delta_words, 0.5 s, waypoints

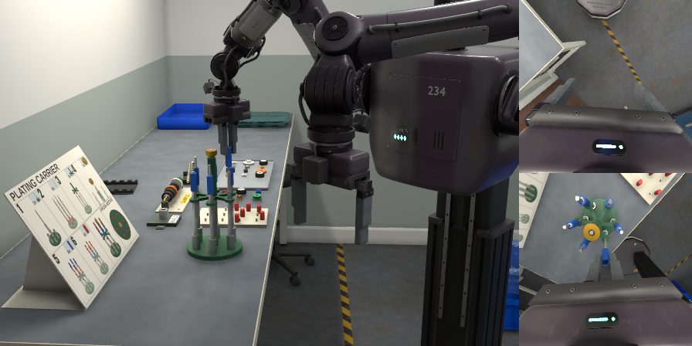R -83 377 1502, 0 100 0, 78 0 62, 15. L 102 344 888, 0 100 0, 70 0 -72, 110. Base. Camera 659, 0 28 96, 100 1 0

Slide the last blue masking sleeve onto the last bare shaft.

R down 56 tipaway 0 close 15 L up 1 tipaway 0 B500500500
